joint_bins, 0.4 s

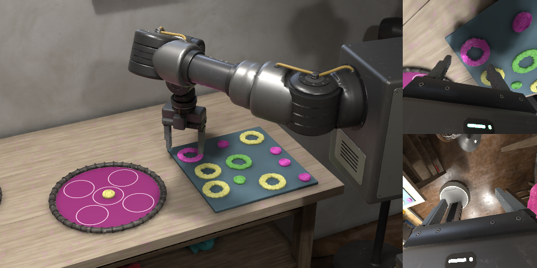R joints 146 46 -135 115 -75 33 148, 448 -379 327, 0 0 -100, 0 -100 0, 110. L joints 94 43 -114 86 -69 4 98, 553 381 50, 0 0 -100, -58 -82 0, 82. Torso joints 727. Camera -933 779 1010, 82 -25 -51, -29 -96 -1

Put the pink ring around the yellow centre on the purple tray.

128 128 128 128 128 128 128 255 127 122 130 125 127 128 129 189 128
